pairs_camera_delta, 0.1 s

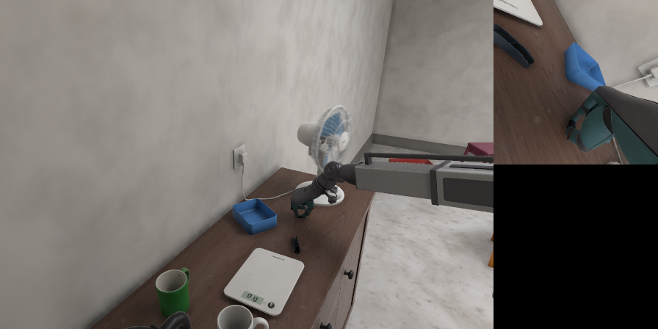R 208 195 1205, 4 81 58, -99 -4 12, 0, tips 15 35 122, 16 61 122, 6 36 86, -9 31 77, -18 32 70. Camera 689, -1 -91 -41

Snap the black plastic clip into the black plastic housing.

position x=+0 y=+0 z=+0 thumb thumb_x=+2 thumb_y=+11 thumb_z=-4 index index_x=+2 index_y=-12 index_z=-3 middle middle_x=+0 middle_y=-2 middle_z=-4 ring ring_x=+0 ring_y=-1 ring_z=-3 little little_x=+1 little_y=-1 little_z=-3
